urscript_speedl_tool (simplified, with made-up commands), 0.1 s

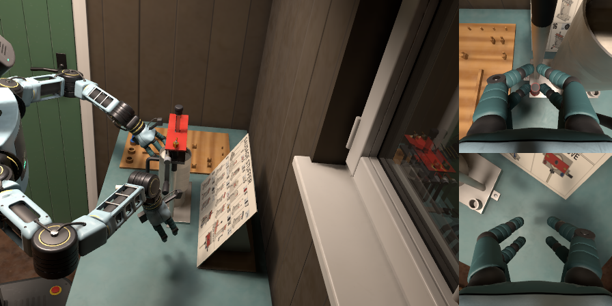R -74 962 939, 28 94 19, 56 0 -83, 34, tips 19 -25 131, 19 25 131, -19 25 131, -19 -25 131. L -120 936 1304, 71 71 3, 5 0 -100, 2, tips 19 9 130, 19 -10 130, -19 -15 131, -19 14 131. Base. Camera 1870, 7 57 82, 99 -13 0

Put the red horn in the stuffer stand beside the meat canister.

right: speedl(in_tool([0.000, 0.000, 0.000, 0.00, 0.00, 0.00]), a=5)
right: rq_move(177)
right: set_thumb([0.000, 0.000, 0.000])
right: set_index([0.000, 0.000, 0.000])
right: set_middle([0.000, 0.000, 0.000])
right: set_ring([0.000, 0.000, 0.000])
left: speedl(in_tool([0.000, 0.000, 0.000, 0.00, 0.00, 0.00]), a=5)
left: rq_move(190)
left: set_thumb([0.000, 0.011, -0.004])
left: set_index([0.000, -0.013, -0.001])
left: set_middle([0.000, -0.013, -0.001])
left: set_ring([0.000, 0.012, -0.001])
set_base([0.000, 0.000, 0.00])
